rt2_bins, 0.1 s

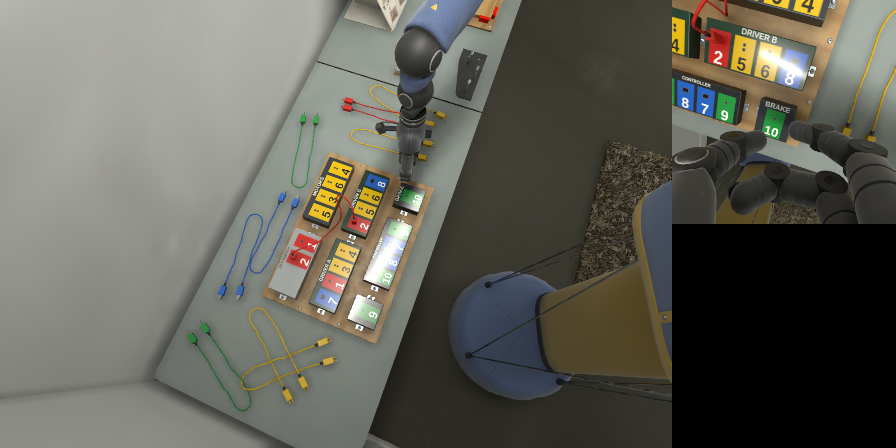R 579 -371 1022, -5 15 -99, -15 -98 -14, 2, tips 0 -31 176, 15 14 174, -15 -26 118. Base. Camera 703 134 2005, 6 -32 -95, -100 -4 -5

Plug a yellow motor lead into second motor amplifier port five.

0 123 119 127 119 146 120 252 128 128 128 128 128 128 128 128 128 128 128 128
